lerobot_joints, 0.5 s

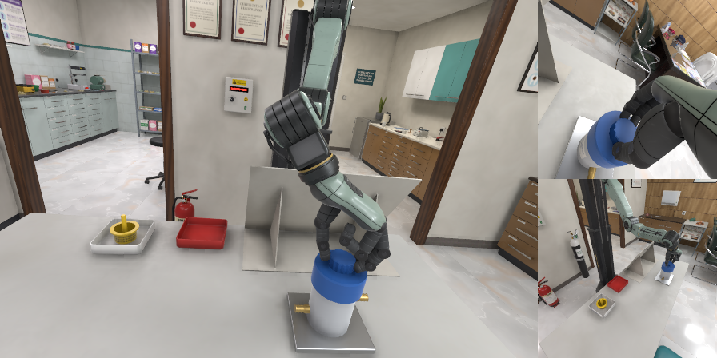R joints 17 38 59 37 -95 -87, 695 -58 167, 1 0 -100, 28 96 0, 39, tips 19 27 149, 31 85 150, 8 85 150, -14 52 67. Torso joints 837. Base. Camera 1063 -243 445, -93 9 -35, 5 99 10
{"j1.pos": 16.9, "j2.pos": 38.0, "j3.pos": 58.8, "j4.pos": 37.2, "j5.pos": -95.2, "j6.pos": -86.7, "grip.pos": 34, "thumb_x.pos": 19.5, "thumb_y.pos": 26.7, "thumb_z.pos": 148.6, "index_x.pos": 30.9, "index_y.pos": 84.7, "index_z.pos": 149.8, "middle_x.pos": 8.1, "middle_y.pos": 84.6, "middle_z.pos": 149.8, "ring_x.pos": -13.6, "ring_y.pos": 52.0, "ring_z.pos": 67.1, "t1.pos": 836.8, "forward.pos": 0.0, "left.pos": 0.0, "turn_left.pos": 0.0}

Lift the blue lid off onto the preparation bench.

{"j1.pos": 16.3, "j2.pos": 42.8, "j3.pos": 50.3, "j4.pos": 36.5, "j5.pos": -98.4, "j6.pos": -96.7, "grip.pos": 21, "thumb_x.pos": 21.9, "thumb_y.pos": 54.2, "thumb_z.pos": 141.1, "index_x.pos": 28.9, "index_y.pos": 70.7, "index_z.pos": 146.3, "middle_x.pos": 8.1, "middle_y.pos": 71.6, "middle_z.pos": 145.3, "ring_x.pos": -13.6, "ring_y.pos": 52.1, "ring_z.pos": 67.1, "t1.pos": 836.8, "forward.pos": 0.0, "left.pos": 0.0, "turn_left.pos": 0.0}
